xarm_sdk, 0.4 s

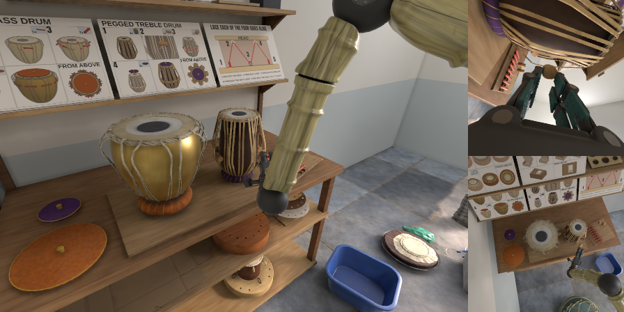R 797 -190 179, 67 -74 0, 1 0 100, 25. Base. Camera 347 423 581, 63 -62 -46, -70 -72 1
arm.set_servo_cartesian([797.4, -190.5, 179.4, 90.2, 0.3, 42.0])
arm.set_gripper_position(191)
base.move(0.0, 0.0, 0.0)

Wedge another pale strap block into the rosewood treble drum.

arm.set_servo_cartesian([816.3, -210.2, 176.9, 90.2, 0.3, 42.0])
arm.set_gripper_position(108)
